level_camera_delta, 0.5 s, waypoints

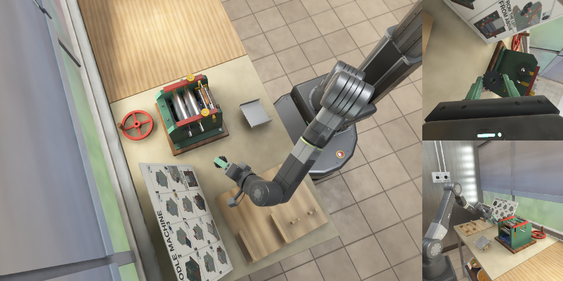R 7 1033 253, -58 58 57, -57 -79 21, 45. Base. Camera 1144, -3 95 31, 100 3 0

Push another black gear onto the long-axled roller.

R448471577550504523490 B500500500
